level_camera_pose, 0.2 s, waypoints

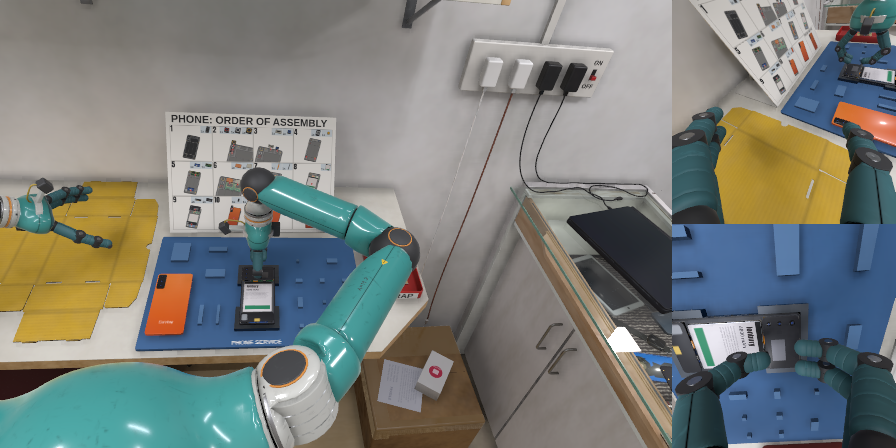R -96 802 754, -1 100 1, -10 -1 100, 22, tips 0 -20 129, 12 19 130, -12 19 130. L -443 694 758, 65 50 57, 56 18 -81, 126, tips 0 75 145, 12 -74 147, -12 -74 147. Base. Camera 849, 7 65 75, 99 -11 0
R476701439499600501490499600022t500500500i500500500m500500500 L389674439565550557556518419126t500500500i500500500m500500500 B500500500

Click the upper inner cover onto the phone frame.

R476703439499600501490499600022
